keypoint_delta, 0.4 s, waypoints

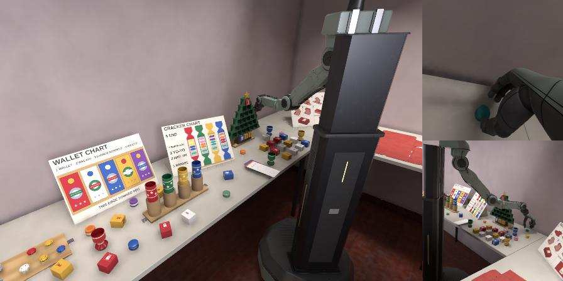R 343 666 1812, 0 100 -1, -23 1 97, 50, tips 20 21 149, 31 91 150, 8 90 150, -14 48 79. Base. Camera 727, -1 42 91, 100 2 0

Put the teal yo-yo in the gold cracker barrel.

R500538498500501499498500508t500500500i500501500m500500500r500500500
